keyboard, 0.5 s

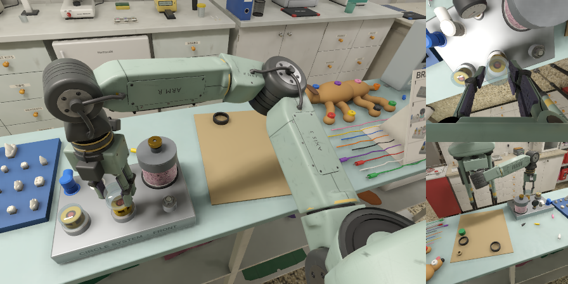R -184 428 282, 0 100 0, 100 0 -5, 46. Base. Camera 558, 4 69 72, 100 -5 0

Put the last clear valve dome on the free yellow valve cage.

> d1 f4 x2
